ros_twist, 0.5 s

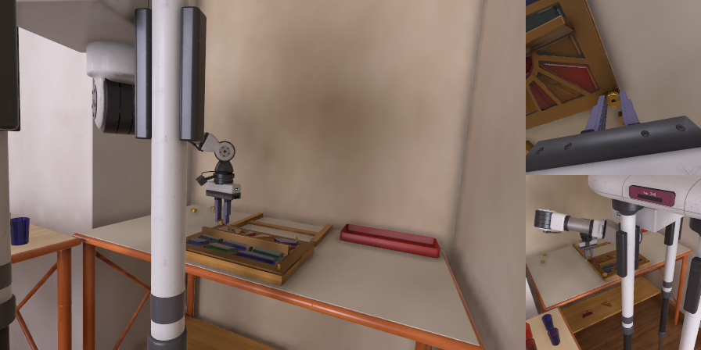R 643 -73 51, 0 -1 -100, 40 91 -1, 23. Base. Camera -271 -353 297, 98 16 -10, 17 -98 6

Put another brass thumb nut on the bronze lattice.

twist: {linear: {x: 0.001, y: -0.001, z: 0.000}, angular: {x: 0.00, y: 0.01, z: -0.67}}
gripper: {position: 0.034}
cmd_vel: {linear: {x: 0.000, y: 0.001}, angular: {z: 0.001}}
